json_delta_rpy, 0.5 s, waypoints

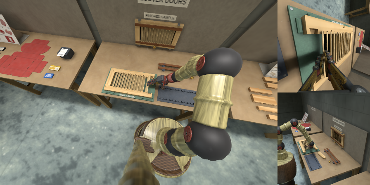R 489 183 55, 3 71 -70, 0 70 71, 5. Base. Head 11 66. Camera 35 202 847, 40 8 -91, 19 -98 0

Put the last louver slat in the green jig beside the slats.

{"arm": {"position": {"x": 1.9, "y": 15.5, "z": -15.4}, "rotation": {"roll": -0.1, "pitch": 1.4, "yaw": 1.4}, "grip": 0.00}}
